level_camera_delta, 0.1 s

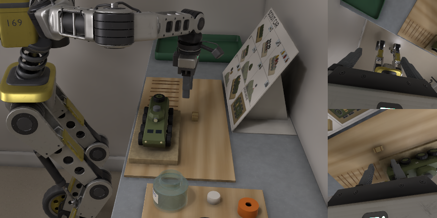R 78 551 1081, 0 100 0, -20 0 -98, 48. L -112 321 1490, 0 100 0, 16 0 -99, 110. Base. Camera 662, 1 50 87, 100 -1 0

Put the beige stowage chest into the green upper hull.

R523533505500488499500 L500500500 B500500500
